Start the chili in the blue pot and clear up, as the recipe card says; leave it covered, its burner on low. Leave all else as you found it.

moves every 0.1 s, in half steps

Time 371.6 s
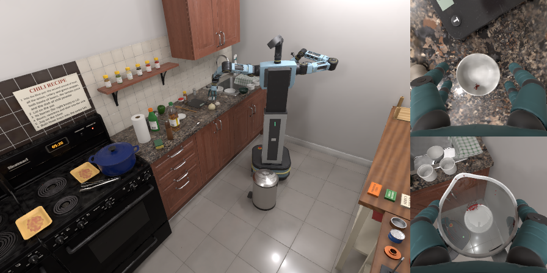C534 R712707870467575557587501550112t519433628i519567629m481560633r481438632e782684785 L494762831476597490466501594100t519558631i519442631m481442631r481558631e535665779

Ri501470505m502441496r502561497 L502532498
Ri501470505m502441496r502561497
Ri501470505m502441496r502561497 L502502496
Ri501470505m502441496r502561497 Lt500499500i500501500m500501500r500499500
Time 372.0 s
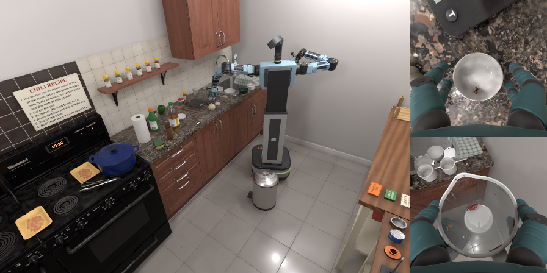C534 R712707870467575557587501550112t519433628i519567629m481560633r481438632e782684785 L494765831476597492466500594100t519558631i519442631m481442631r481558631e534667779

Ri501470505m502441496r502561497 Lt500495500i500505500m500505500r500495500
Ri501470505m502441496r502561497
Ri501470505m502441496r502561497 Lt500495500i500505500m500505500r500495500
Ri501470505m502441496r502561497 Lt500495500i500505500m500505500r500495500
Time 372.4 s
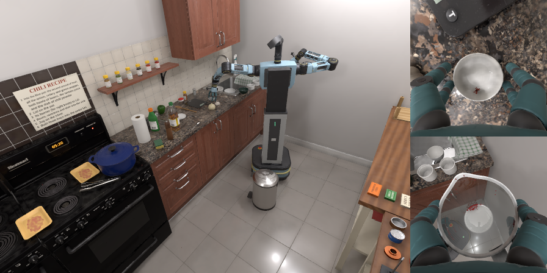C534 R712707870467575557587501550112t519433628i519567629m481560633r481438632e782684785 L494765831476597492466500594089t519553631i519447631m481447631r481553631e534667779

Ri501470505m502441496r502561497 Lt500495500i500505500m500505500r500495500
Ri501470505m502441496r502561497 Lt500495500i500505500m500505500r500495500
Ri501470505m502441496r502561497 Lt500495500i500505500m500505500r500495500
Ri501470505m502441496r502561497 Lt500495500i500505500m500505500r500495500
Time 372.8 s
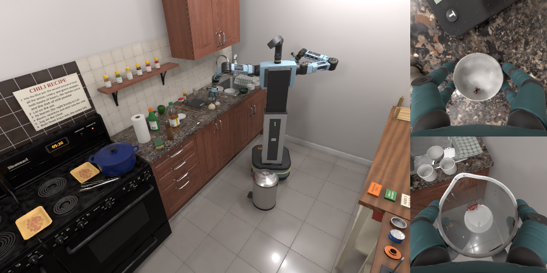C534 R712707870467575557587501550112t519433628i519567629m481560633r481438632e782684785 L494765831476597491466500594077t519546631i519453631m481453631r481547631e534667779

Ri501470505m502441496r502561497 Lt500495500i500505500m500505500r500495500
Ri501470505m502441496r502561497 Lt500495500i500505500m500505500r500495500
Ri501470505m502441496r502561497 Lt499500500i500505500m500501500r500495500
Ri501470505m502441496r502561497 Lt500493500i500510500m500511500r500490500
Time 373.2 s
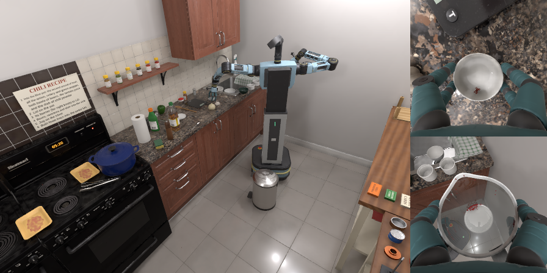C534 R712707870467575557587501550112t519433628i519567629m481560633r481438632e782684785 L494765831476597491466500594072t519544631i519456631m481454631r481544631e534667779

Ri501470505m502441496r502561497 Lt500482498i500527497m500529497r500473497
Ri501470505m502441496r502561497 Lt500470495i500542490m500544490r500458490
Ri501470505m502441496r502561497 Lt500470494i500545488m500546488r500455488
Ri501470505m502441496r502561497 Li500545487
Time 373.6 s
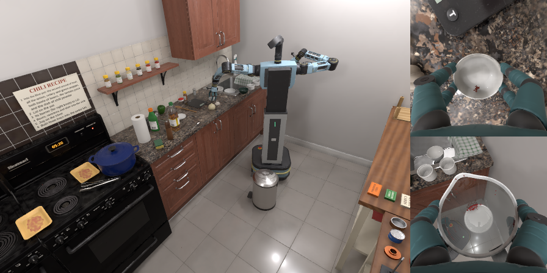C534 R713707870467575557587501550112t519433628i519567629m481560633r481438632e782684785 L494764831476597492466500594066t519541630i519458631m481458631r481540631e534667779

Ri501470505m502441496r502561497 Lr500458488
Ri501470505m502441496r502561497
Ri501470505m502441496r502561497
Ri501470505m502441496r502561497
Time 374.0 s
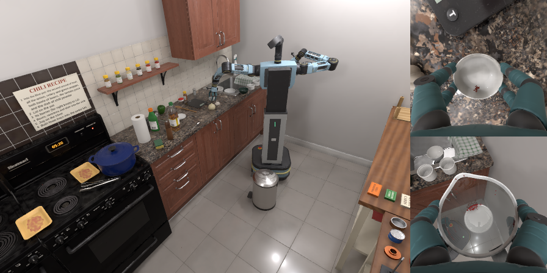C534 R712707869467575557587501550112t519433628i519567629m481560633r481438632e782684785 L494764831476597492466500594066t519541630i519458631m481458631r481540631e534667779

Ri501470505m502441496r502561497
Ri501470505m502441496r502561497
Ri501470505m502441496r502561497
Ri501470505m502441496r502561497
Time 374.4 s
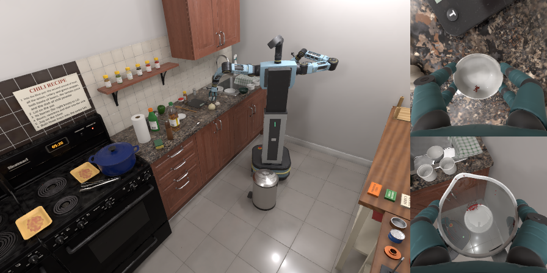C534 R712707870467575557587501550112t519433628i519567629m481560633r481438632e782684785 L494764831476597492466500594066t519541630i519458631m481458631r481540631e534667779

Ri501470505m502441496r502561497
Ri501470505m502441496r502561497
Ri501470505m502441496r502561497
Ri501470505m502441496r502561497
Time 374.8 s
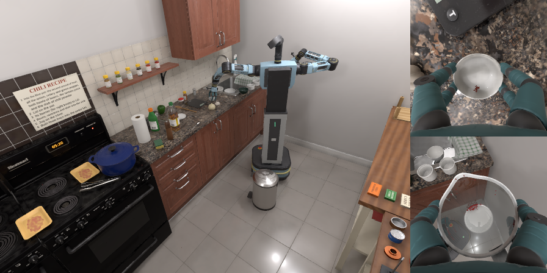C534 R712707870467575557587501550112t519433628i519567629m481560633r481438632e782684785 L494764831476597492466500594066t519541630i519458631m481458631r481540631e534667779

Ri501470505m502441496r502561497
Ri501470505m502441496r502561497
Ri501470505m502441496r502561497
Ri501470505m502441496r502561497
